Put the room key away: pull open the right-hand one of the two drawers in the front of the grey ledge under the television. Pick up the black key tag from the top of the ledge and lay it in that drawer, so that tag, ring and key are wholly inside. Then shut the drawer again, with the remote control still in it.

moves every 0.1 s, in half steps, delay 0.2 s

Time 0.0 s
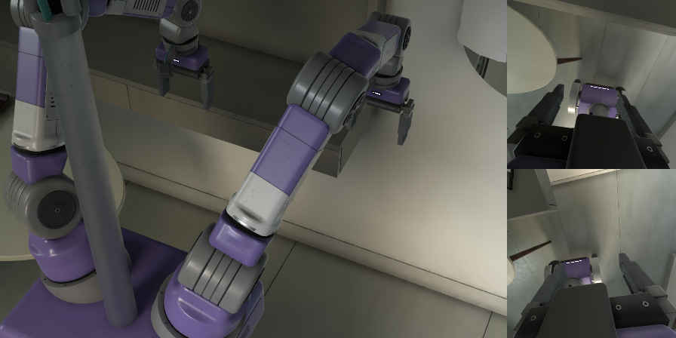C544 R552775558500600500590500456094e521695493 L458779591500600500590500455094e412688541

hold
R500506500 L500506500
R500520500e500518500 L500520500e500518500
R500534500e500536500 L500534500e500536500
R500540500e499544498 L500538500e498544499
R500528500e499534498 L501528502e498534499
R500514500 L498514501
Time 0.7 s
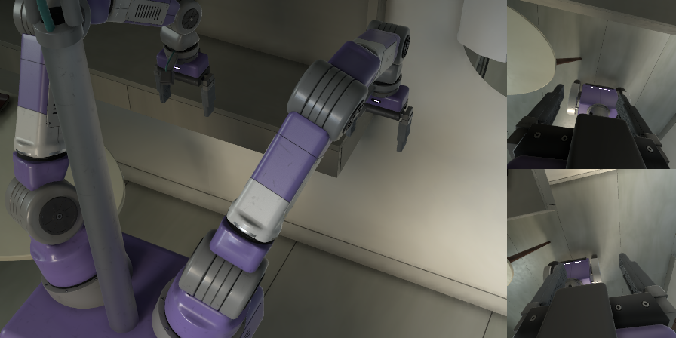C544 R552781558500600500590500456094e521701493 L458786591500600500590500455094e412694541

hold
hold
hold
L500502500
L500502500500500500492
L501514504505504495500
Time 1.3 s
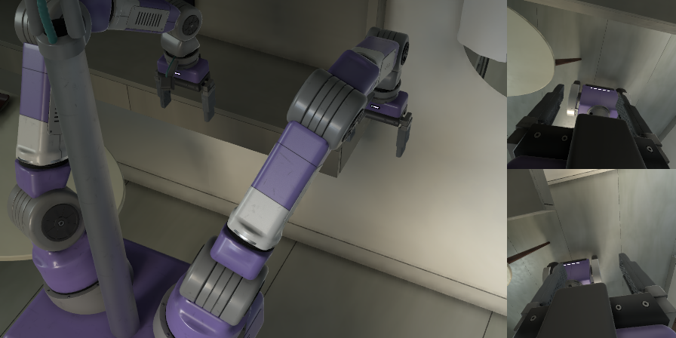C544 R552783558500600500590500456094e521703493 L457788591500600500590500455094e412696541

L504528509510508489476
L504542514516512483500
L506554517522516480461
L507562519523516477500
L507566521524516475471
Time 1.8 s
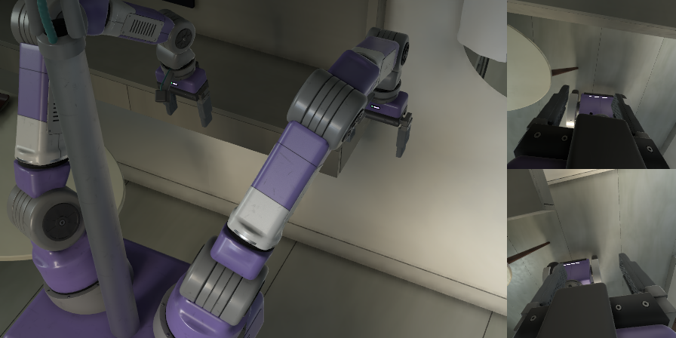C544 R552783558500600500590500456094e521703493 L458796594511599511585496448063e410696542

L508568523526516475500
L508568523526516475476
L510568522524514473500
L508568525524512473481
L509566527525508471500
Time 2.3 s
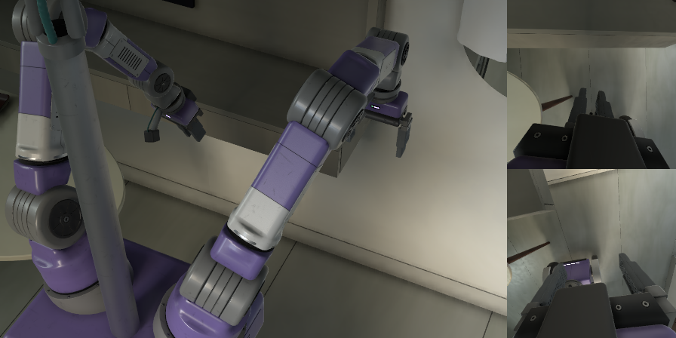C544 R552783558500600500590500456094e521703493 L461815600536588530575491435014e408702551

L511564526525506471500
L511560526525504471500
L511556526525502471500
L511552528525500469500
L510548529525498469500
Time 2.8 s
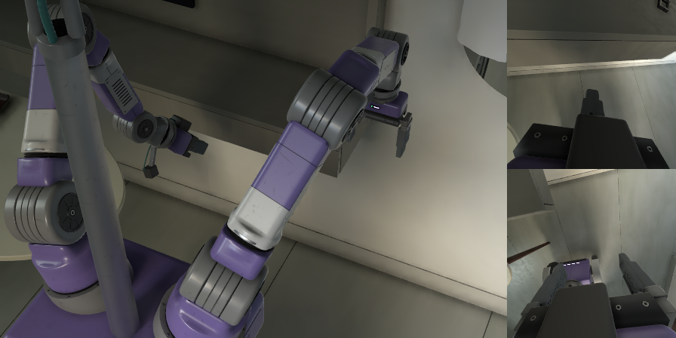C544 R552783558500600500590500456094e521703493 L463831607558567546569489428000e408721568

L509544527525496471500
L508540525526494473500
L507536525526492473500
L506532523526492473500
L506526523526492475500
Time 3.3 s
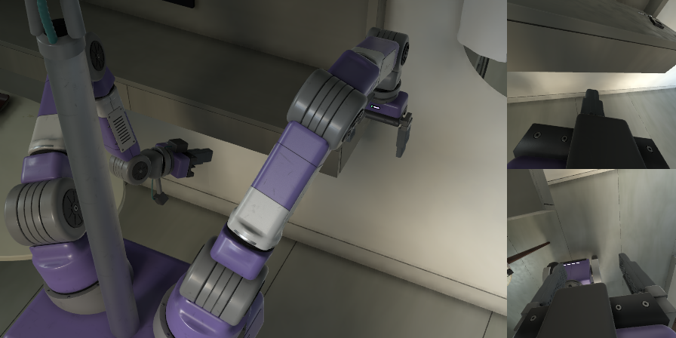C544 R552783558500600500590500456094e521703493 L466843614570537561569488428000e407748580

L506524521529490476500
L503520520530490480500
L505518517530490482500
L505514517533492483500
L502514516533492485500
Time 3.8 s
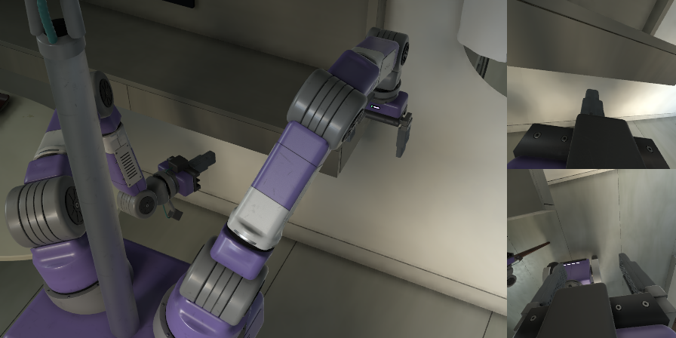C544 R552783558500600500590500456094e521703493 L467849620569504572572493431000e408774582

L504510514533492485500
L503510512533492485500
L501510512532492488500
L503508510530492490500
L502506508525494492500
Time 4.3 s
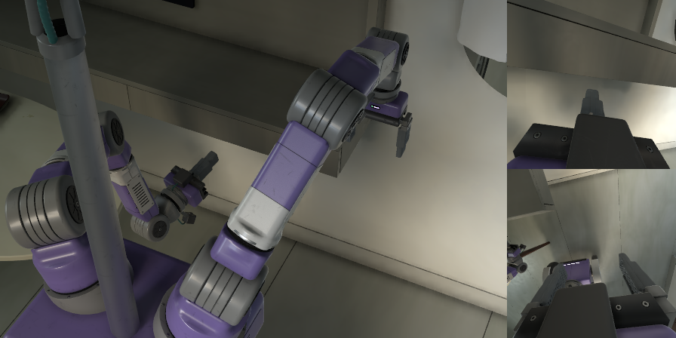C544 R552783558500600500590500456094e521703493 L468852624562472573577504436000e411796576

L501504504517496494500
L501502502509498496500
hold
hold
hold
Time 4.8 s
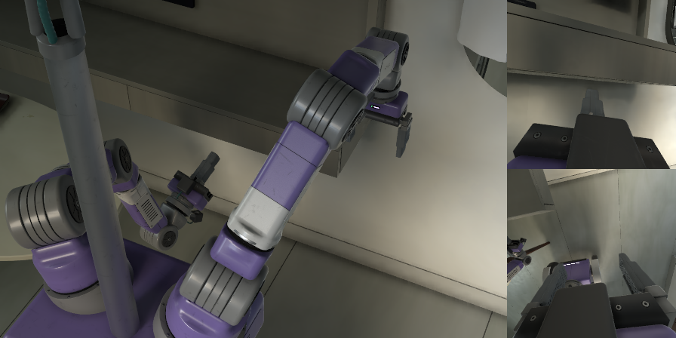C544 R552783558500600500590500456094e521703493 L468853625558458570579509440000e414806571

R495506522503504497497 L507494521
R491514546508510492492 L516486539
R487524570512516489500 L521482550
R487528584515520486486 L521478548
R485532595518522483500 L514476531
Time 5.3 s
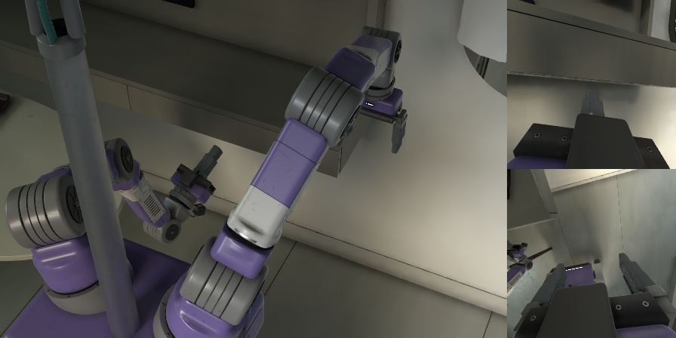C544 R550786567505600505586498449086e520704498 L471850632558458570579509440000e415806571

R485532599518522483494 L503476510
R483530600518522483500 L493482487
R485532599518522481495 L484492469
R484530597520522480500 L471492445
R484528597520522482494 L462492425
